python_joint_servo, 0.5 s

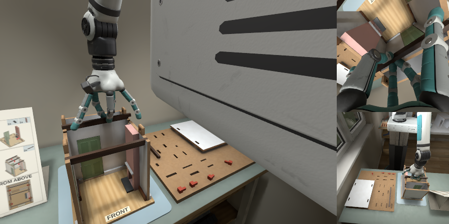R joints -21 48 99 0 32 16, 568 193 253, 0 0 -100, 100 7 0, 6, tips 0 -11 146, 95 -31 143, 6 9 146, -6 9 145, -89 -30 145. Torso joints 934. Base. Camera 58 258 469, 82 -45 -36, -46 -89 5
arm.servo_j([-0.361, 0.844, 1.731, 0.001, 0.562, 0.286])
arm.gripper.move(0.006)
arm.move_thumb(0.000, -0.011, 0.146)
arm.move_index(0.095, -0.031, 0.143)
arm.move_middle(0.006, 0.009, 0.146)
arm.move_ring(-0.006, 0.009, 0.145)
arm.move_little(-0.089, -0.030, 0.145)
torso.move(0.934)
base.move(0.000, 0.000, 0.000)

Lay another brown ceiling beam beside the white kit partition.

arm.servo_j([-0.359, 0.858, 1.726, 0.007, 0.550, 0.283])
arm.gripper.move(0.007)
arm.move_thumb(0.000, 0.013, 0.129)
arm.move_index(0.100, -0.032, 0.140)
arm.move_middle(-0.005, -0.011, 0.131)
arm.move_ring(0.003, -0.009, 0.132)
